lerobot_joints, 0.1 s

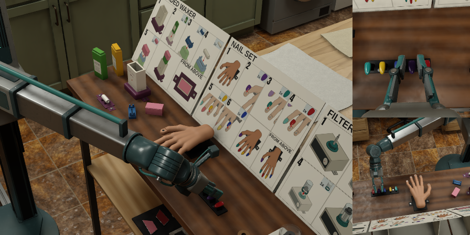R joints -26 88 164 168 38 -73 108, 763 490 52, -1 65 -76, 100 1 0, 24. Torso joints 660. Camera 1628 -145 1145, -68 40 -62, 52 86 -1
{"j1.pos": -25.5, "j2.pos": 88.2, "j3.pos": 164.3, "j4.pos": 167.5, "j5.pos": 38.4, "j6.pos": -72.6, "j7.pos": 108.2, "grip.pos": 25, "t1.pos": 659.7}

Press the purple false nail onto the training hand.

{"j1.pos": -25.5, "j2.pos": 87.7, "j3.pos": 164.7, "j4.pos": 167.9, "j5.pos": 38.5, "j6.pos": -72.2, "j7.pos": 107.9, "grip.pos": 25, "t1.pos": 659.7}
